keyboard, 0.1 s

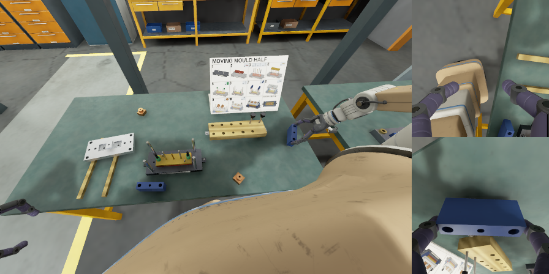R 446 574 408, -42 89 16, -36 0 -93, 103, tips 0 -59 147, 0 60 147. L -494 459 5, 0 100 0, -25 0 97, 58, tips 0 38 145, 0 -37 146. Base. Head -24 56. Camera 631, 0 83 56, 100 0 0

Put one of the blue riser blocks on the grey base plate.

R> r2 s1 x15
